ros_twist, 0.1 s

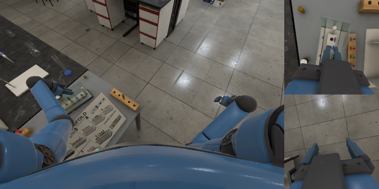R 357 -529 225, 37 -30 -88, -63 -78 0, 94. L 555 489 148, 25 -30 -92, -77 -64 0, 15. Base. Camera 95 -4 885, 48 -3 -88, -6 -100 0

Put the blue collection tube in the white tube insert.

right_twist: {linear: {x: 0.000, y: 0.000, z: 0.000}, angular: {x: 0.00, y: 0.00, z: 0.00}}
right_gripper: {position: 0.094}
left_twist: {linear: {x: 0.001, y: 0.001, z: -0.026}, angular: {x: 0.00, y: 0.00, z: 0.00}}
left_gripper: {position: 0.000}
cmd_vel: {linear: {x: 0.000, y: 0.000}, angular: {z: 0.00}}
